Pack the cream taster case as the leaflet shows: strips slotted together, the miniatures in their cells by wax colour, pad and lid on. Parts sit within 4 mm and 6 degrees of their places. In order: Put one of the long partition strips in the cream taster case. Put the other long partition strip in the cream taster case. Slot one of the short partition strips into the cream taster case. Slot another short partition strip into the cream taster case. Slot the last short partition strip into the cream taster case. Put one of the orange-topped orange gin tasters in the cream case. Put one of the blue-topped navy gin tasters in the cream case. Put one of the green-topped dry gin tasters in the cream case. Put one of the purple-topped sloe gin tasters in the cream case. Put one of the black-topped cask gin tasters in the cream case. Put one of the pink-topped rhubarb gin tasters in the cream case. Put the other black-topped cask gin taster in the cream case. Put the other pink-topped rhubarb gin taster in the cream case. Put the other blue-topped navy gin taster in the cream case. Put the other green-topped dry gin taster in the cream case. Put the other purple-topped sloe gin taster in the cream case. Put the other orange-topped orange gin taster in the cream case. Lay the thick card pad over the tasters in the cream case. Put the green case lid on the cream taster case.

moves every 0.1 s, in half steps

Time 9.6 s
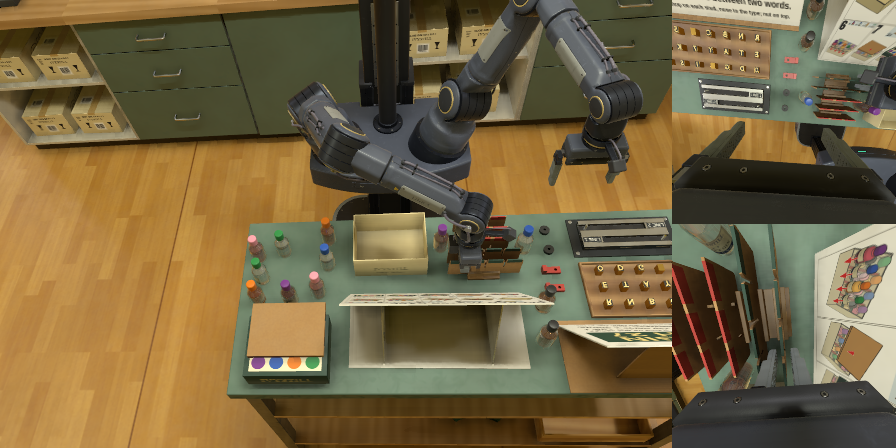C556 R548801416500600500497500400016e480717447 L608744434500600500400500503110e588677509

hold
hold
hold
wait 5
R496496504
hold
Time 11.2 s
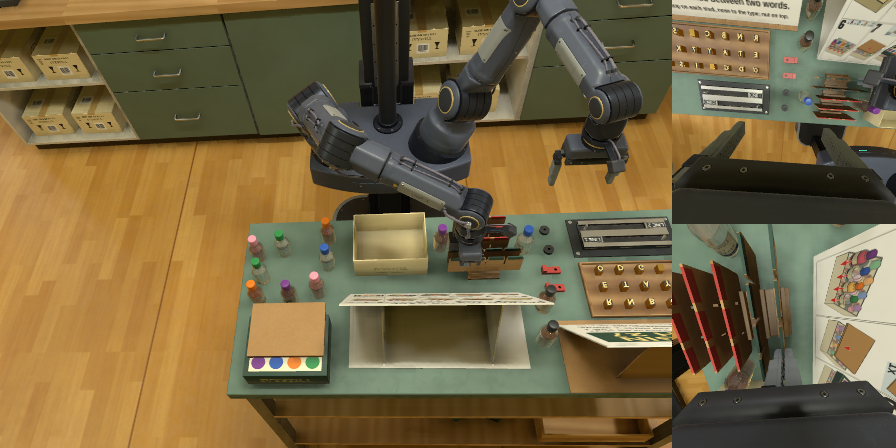C556 R548796417501600500497500400002e479715448 L607744434500600501400500505105e588677509

R472422508 L462530495500534500460
R453418512 L448542492499548499460
R428420517e430448520 L435552490499560499460
R406430524e413446525 L429556487500566500460
R391452528e402450531 L429558487500566500471
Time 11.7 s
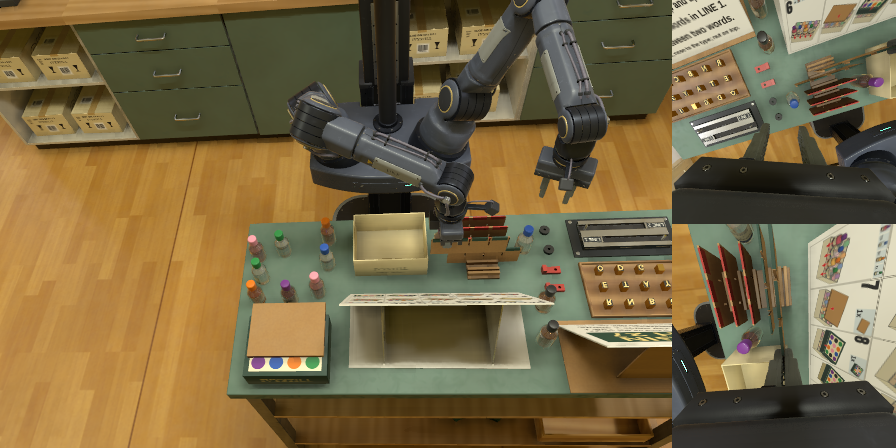C556 R534777420501600499497499400002e464702453 L594756431500600500412500548033e588677506

R382472530501500501500e400456538 L429560487499568501500
R375488532e400462544 L431560489499566501500
R375498532e404466551 L432558487500566500500
R378504532e411472555 L429560487500568500500
R392510529 L429558487499566501500
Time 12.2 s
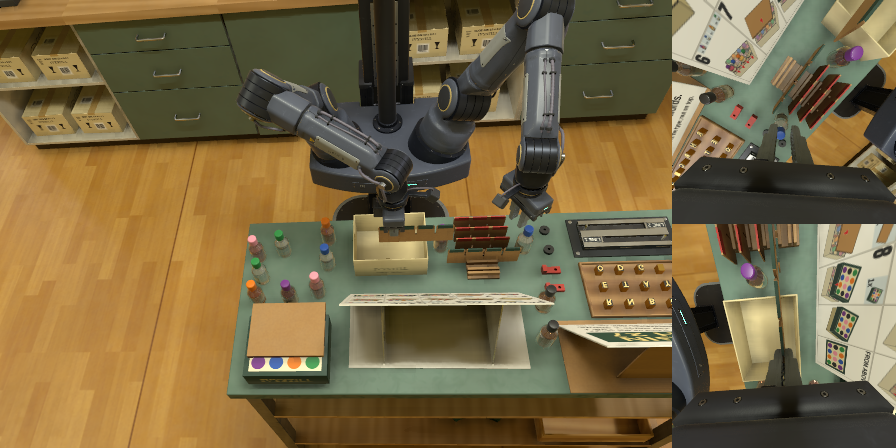C556 R503774427501600500497500400002e438691466 L576772427500600501456500590018e589679496

R416518523 L432562487499564501500
R446524516 L441560490499556499500
R473522509 L453558492500544500500
R490516504 L468550495499530501500
R499510501 L484536498499516501500
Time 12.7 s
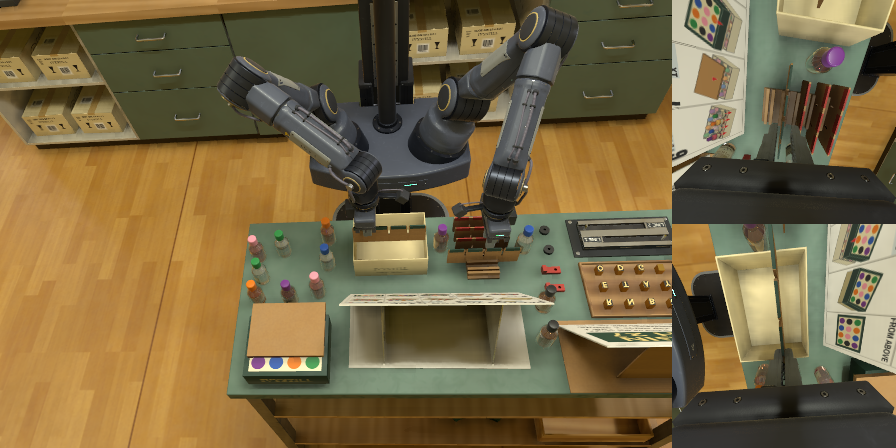C556 R490779431500600500497500400002e430689472 L562787424500600500500500600018e588683483

L493522501
L500510503500502500500
hold
hold
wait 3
L500498500
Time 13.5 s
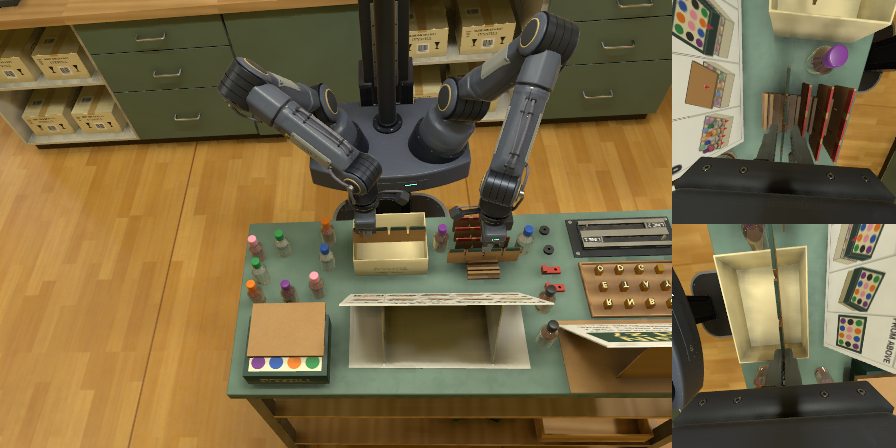C556 R490780431500600500497500400002e430690472 L562791424500600500503500600018e588684481

hold
hold
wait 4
R500502503499500496500 L500500503
R501506504499500493500 L500502503
R500512503500500492500 L500506503
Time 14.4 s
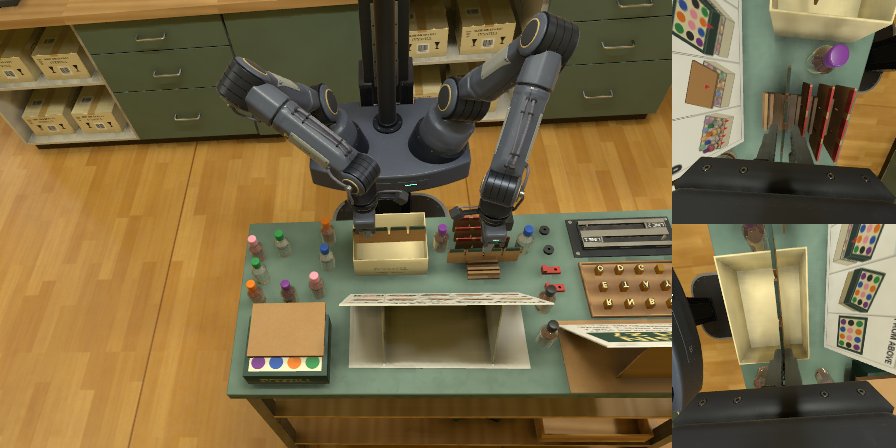C556 R490780431503600500497500400002e429690472 L562791424500600500503500600018e588685481

R499512501500500494500 L500508503
R496510501 L500510503
R494506503 L500510503499498499500
R496506501 L500510503
R499508501500500506500 L500510503
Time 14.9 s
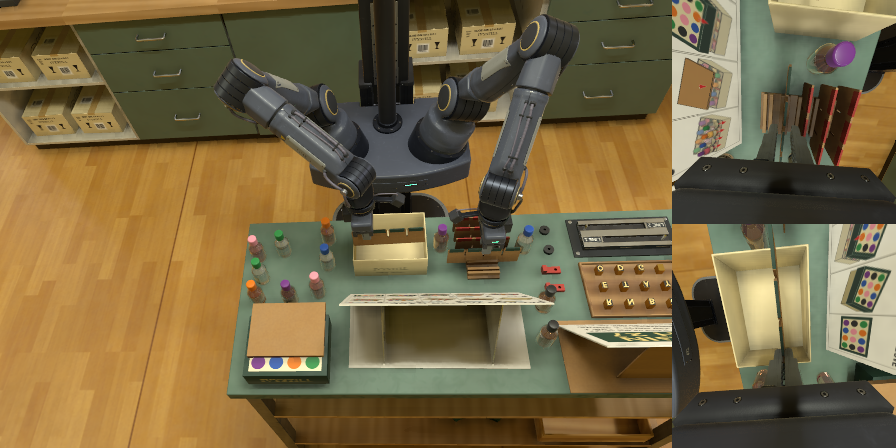C556 R489783431505600500497500400002e428690472 L562794424500600500502500600018e588685479

R503518503500500508500 L500512503
R506530503500500508500 L500514503
R503546503 L499514501
R501554501 L499512501
R499556501 L500512503
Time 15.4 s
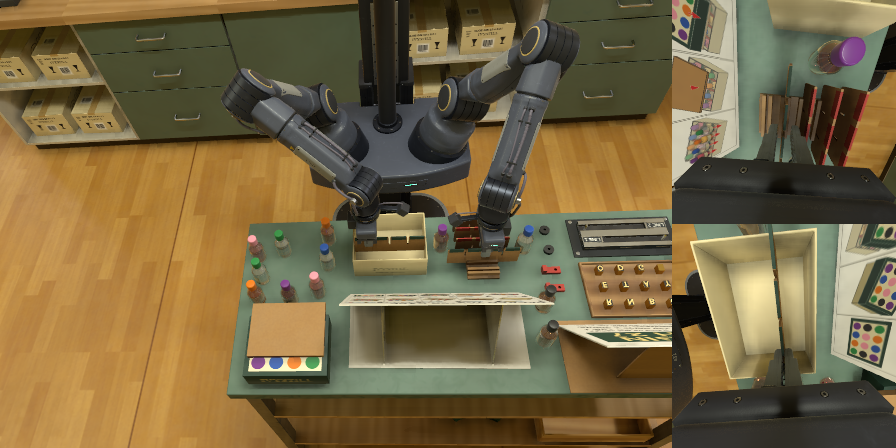C556 R490793431500600500497500400002e432694466 L562797424500600500502500600018e588686477

R500548503 L501512501
R500538503 L501512501
R500524500 L499510501
R499512501 L499508501
R500504503 L499504501
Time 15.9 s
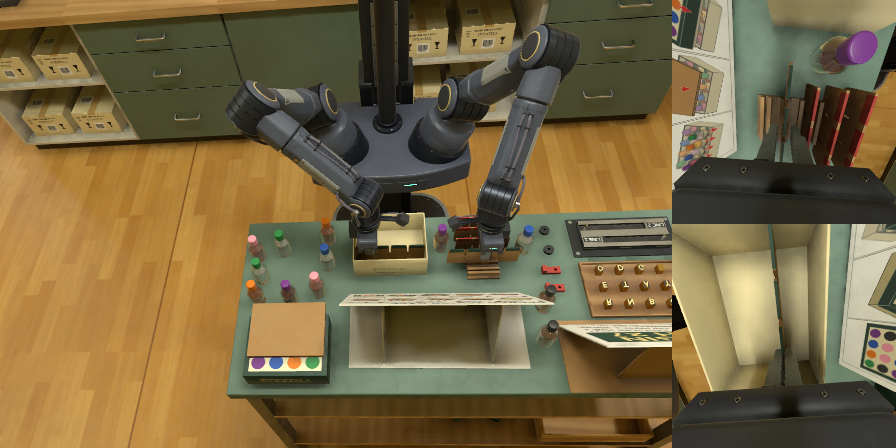C556 R490801431500600500497500400002e434697461 L562801424500600500502500600018e588688475

hold
L500500503
R499498501500500500510 L500500503500500500482
R499498501500500500506
hold
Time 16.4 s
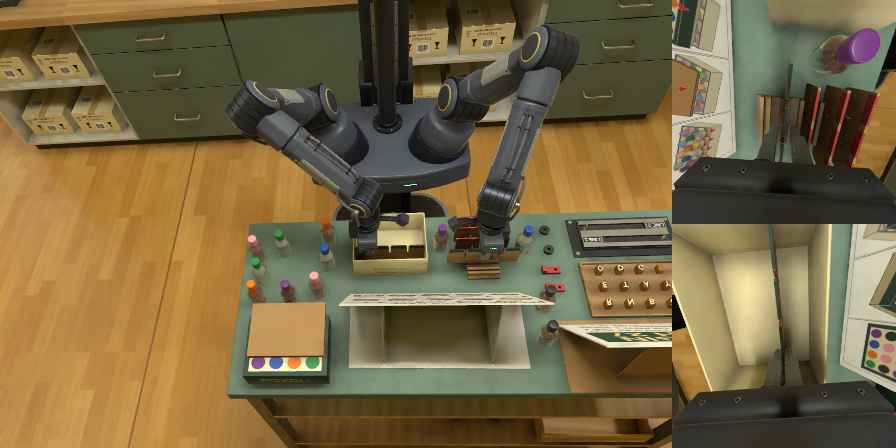C556 R490802431500600500497500400009e434697461 L562801424500600500502500600010e588688475

hold
hold
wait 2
L499498501
R500500503500500500504
hold
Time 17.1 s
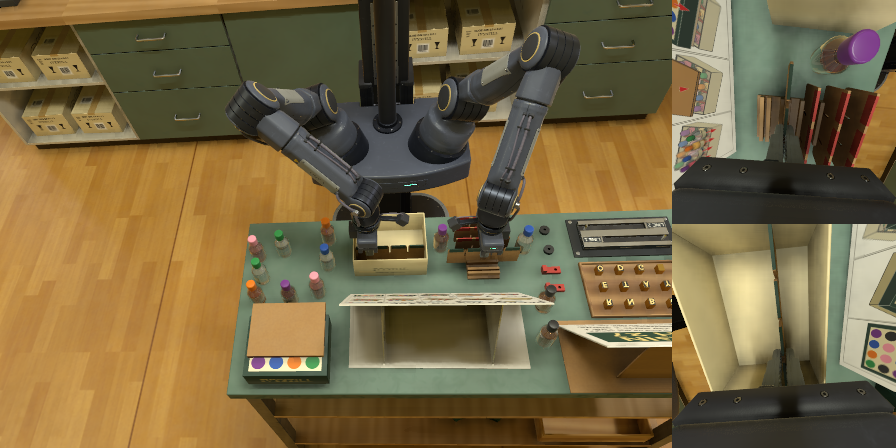C556 R490801431500600500497500400006e434697461 L562801424500600500502500600002e588688475

R499498501500500500511
R500498500
hold
hold
hold
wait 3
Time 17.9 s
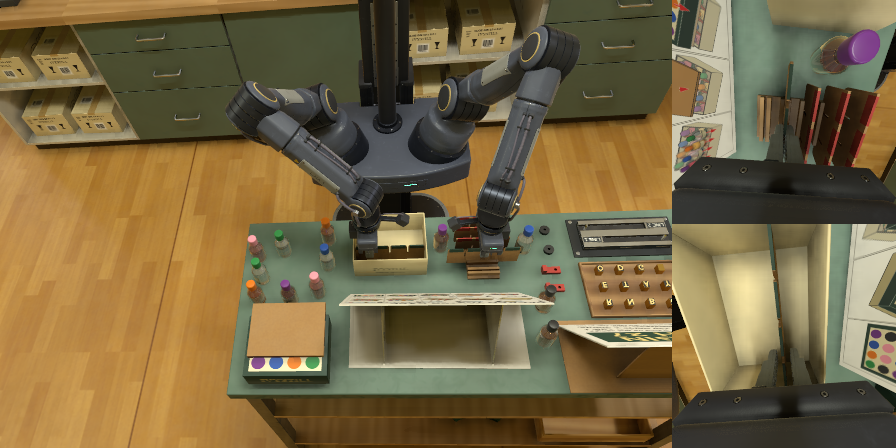C556 R490802431500600500497500400017e434697461 L562801424500600500502500600002e588688475

R500490503 L499488501
R499478501499500499523 L499476501
R497458503 L496456504
R493444501500502500500 L490438507
R480440500500514500500 L476416509
